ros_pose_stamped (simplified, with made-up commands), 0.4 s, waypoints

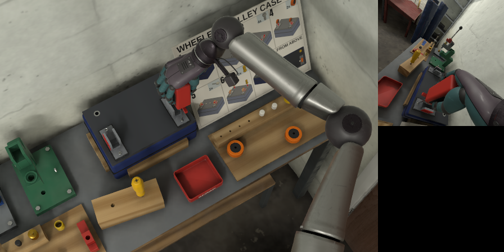R 603 185 1039, 1 8 -100, -22 97 7, 37, tips 15 20 126, 26 71 125, 5 73 124, -12 84 122, -28 85 110. Base. Camera -82 262 2330, 42 -6 -91, -17 -99 -1
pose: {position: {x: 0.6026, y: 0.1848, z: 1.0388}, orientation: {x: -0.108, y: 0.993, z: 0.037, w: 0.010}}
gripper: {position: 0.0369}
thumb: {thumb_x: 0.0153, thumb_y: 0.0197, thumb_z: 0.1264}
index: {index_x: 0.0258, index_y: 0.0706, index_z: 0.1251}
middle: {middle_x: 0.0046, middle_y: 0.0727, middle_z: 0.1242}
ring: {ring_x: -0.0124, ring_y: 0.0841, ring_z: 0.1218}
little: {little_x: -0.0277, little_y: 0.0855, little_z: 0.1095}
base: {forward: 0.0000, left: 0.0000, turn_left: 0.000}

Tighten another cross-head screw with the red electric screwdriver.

pose: {position: {x: 0.6025, y: 0.1858, z: 1.0481}, orientation: {x: -0.114, y: 0.993, z: 0.037, w: 0.010}}
gripper: {position: 0.0219}
thumb: {thumb_x: 0.0192, thumb_y: 0.0452, thumb_z: 0.1210}
index: {index_x: 0.0238, index_y: 0.0588, index_z: 0.1222}
middle: {middle_x: 0.0045, middle_y: 0.0604, middle_z: 0.1201}
ring: {ring_x: -0.0125, ring_y: 0.0844, ring_z: 0.1218}
little: {little_x: -0.0277, little_y: 0.0854, little_z: 0.1095}
